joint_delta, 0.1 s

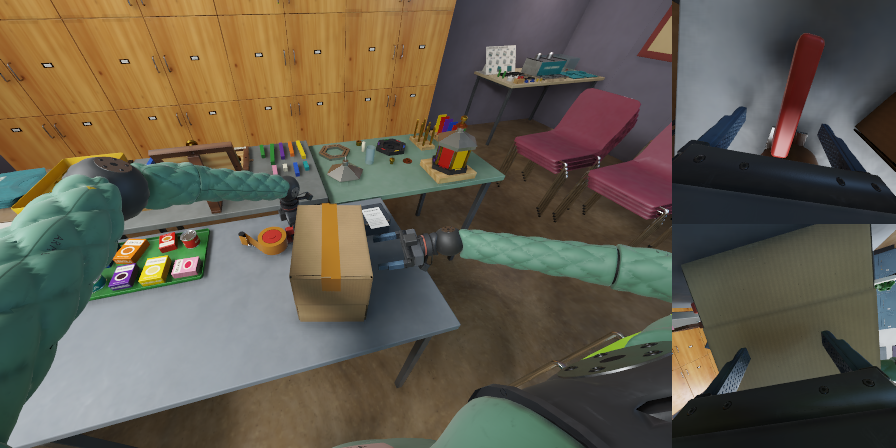R joints 14 76 -44 115 160 -36 -108, 588 -316 150, 27 94 -21, -96 28 0, 100. L joints 87 4 -123 62 104 -58 -28, 897 -94 25, 0 -1 -100, -99 -11 0, 100. Torso joints 747. Base. Camera 143 -32 751, 69 -22 -68, -31 -95 0

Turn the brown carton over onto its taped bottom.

R500500500500500500500499 L518511510522499487508500 B500500500
